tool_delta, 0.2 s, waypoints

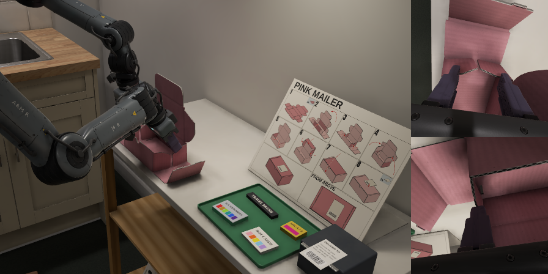R -68 658 1217, 42 86 29, -56 -1 83, 0. L -198 646 1369, 17 98 12, 80 -20 56, 59. Base. Camera 726, 1 46 89, 100 -3 0

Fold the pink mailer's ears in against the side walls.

R506499505500502500501 L501492511504500500501 B500500500
